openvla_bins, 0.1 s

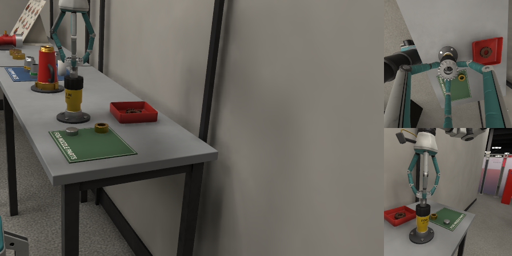R -359 -205 1194, -10 94 33, 97 17 -19, 48, tips 0 -30 199, 27 16 199, -27 15 199. Base. Camera 1189, 10 -94 -33

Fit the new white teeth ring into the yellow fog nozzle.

128 130 128 128 128 128 49 128 128 128 128 128 128 128 128 128 128 128 128
